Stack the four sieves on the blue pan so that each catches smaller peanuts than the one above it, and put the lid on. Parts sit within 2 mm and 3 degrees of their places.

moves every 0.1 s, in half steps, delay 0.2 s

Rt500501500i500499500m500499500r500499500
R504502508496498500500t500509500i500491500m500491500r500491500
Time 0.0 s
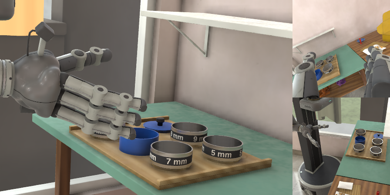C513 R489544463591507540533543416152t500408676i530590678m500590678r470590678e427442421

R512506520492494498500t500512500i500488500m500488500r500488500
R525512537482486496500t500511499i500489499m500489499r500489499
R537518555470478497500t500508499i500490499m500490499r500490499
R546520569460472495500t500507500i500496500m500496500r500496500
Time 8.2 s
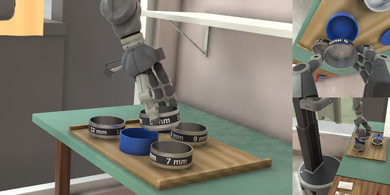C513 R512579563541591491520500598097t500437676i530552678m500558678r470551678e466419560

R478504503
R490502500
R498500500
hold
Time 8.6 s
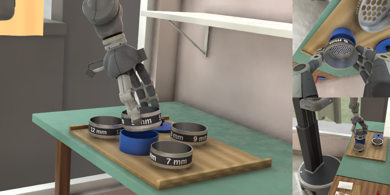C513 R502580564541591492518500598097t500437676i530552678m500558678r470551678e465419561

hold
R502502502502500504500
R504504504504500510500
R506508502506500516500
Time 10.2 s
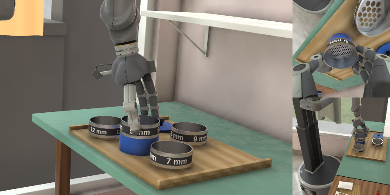C513 R503587565525597498519497598097t500437676i530552678m500558678r470551678e472422556

Rt500502500i500499500m500498500
Rt500499500i500501500m500501500r500501500
Rt500498500i500502500m500502500r500502500
Rt500497500i500504500m500503500r500504500
Rt500496500i500505500m500504500r500505500
Rt500494500i500511500m500507500r500512500
Rt500498500m500503500r500510500
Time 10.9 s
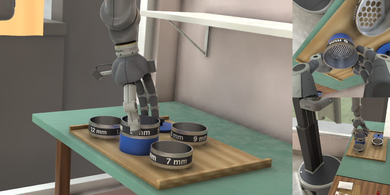C513 R503587565525597498519497598102t500435676i530554678m500560678r470553678e472422556

hold
Rt500502500
hold
hold
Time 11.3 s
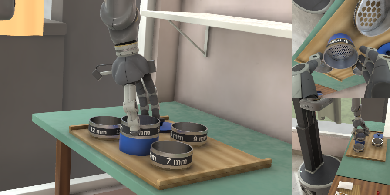C513 R503587565525597499519497598108t500433676i530564678m500564678r470564678e472422555

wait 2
R504486498498504498500t500495500i500506500m500506500r500506500
R510474496498508498500
R516470494498512498500t500495500m500505500
R522472489496516496500e451488545
R524476487496518496500e439498561
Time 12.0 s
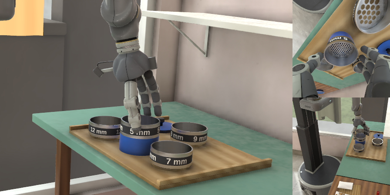C513 R504584565525597497522497598115t500430676i530568678m500568678r470568678e468420558

R524482485496518496500
R524484485496518494500
R526484485496518494500
R525490477494522494500
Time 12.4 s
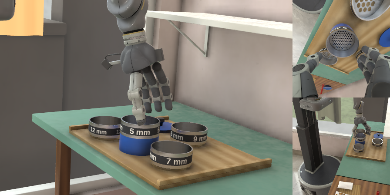C513 R509578562527596492534499594118t500428676i530570678m500570678r470570678e456420570

R527500463492528492500
R527510451492530490500
R521520445494528492500
R511526446496524494500
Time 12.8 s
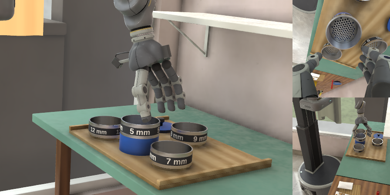C513 R515576557529594483551500586119t500428676i530570678m500570678r470570678e443429585

R503522458496514496500
R499516474
R500508488
hold
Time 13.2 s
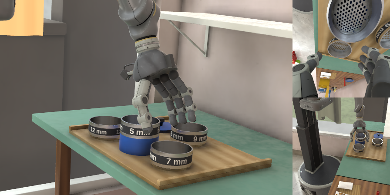C513 R518581546530592474565500576119t500428676i530570678m500570678r470570678e445437589

R498500500500500500500
hold
R502502500
R508510496
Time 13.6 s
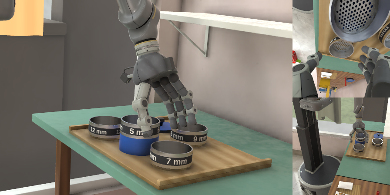C513 R518582544530592474565500576119t500428676i530570678m500570678r470570678e448437588

R512524492
R516538490
R516546488
R512544490
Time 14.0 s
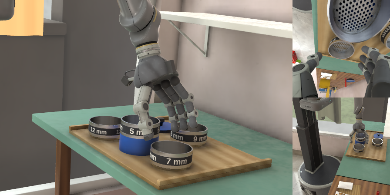C513 R520585543530592474565501576119t500428676i530570678m500570678r470570678e451439586

R508536494
R506528498
R502520500
hold
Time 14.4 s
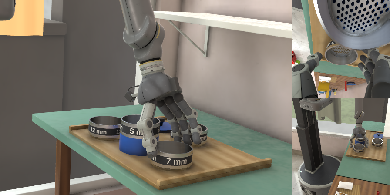C513 R522594541530592474565501576119t500428676i530570678m500570678r470570678e463442579

R502500502
hold
R500500500
Rt500507500i500495500m500494500r500494500
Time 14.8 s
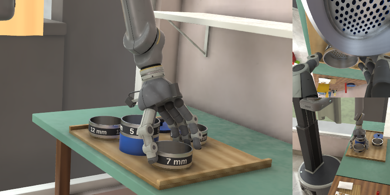C513 R523597541530592474565500576119t500428676i530570678m500570678r470570678e467442576

Rt500513500i500489500m500488500r500488500
Ri500489500m500488500r500488500
Ri500489500m500489500r500489500
Rt500493500i500496500m500499500r500495500
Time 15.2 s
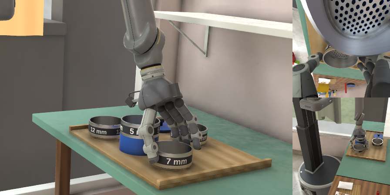C513 R523597541530592474565500576109t500433676i530565678m500565678r470565678e468442576

Ri500495500r500496500
Rt500501500i500499500m500497500
Rt500516500i500492500m500490500r500492500
Rt500526499i500488499m500485499r500488499
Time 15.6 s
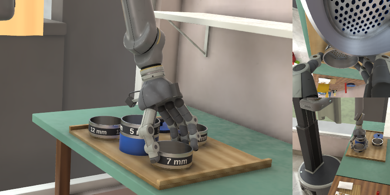C513 R523597541530592474565500576103t500433676i530556678m500560678r470555678e467442576

hold
R500496500i500490499m500484499r500489499
R502486498t500517500i500492500m500487500r500491500
R502470496t500514500i500494500m500489500r500493500
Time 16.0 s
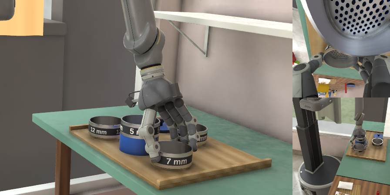C513 R523597541530592474565500576096t500438676i530552678m500558678r470551678e468442576

R502454496500496500500t500512500i500495500m500490500r500494500
R504438494500492500500t500510500i500496500r500495500
R502422494500484500500
R494418500500476500500t500509500i500497500
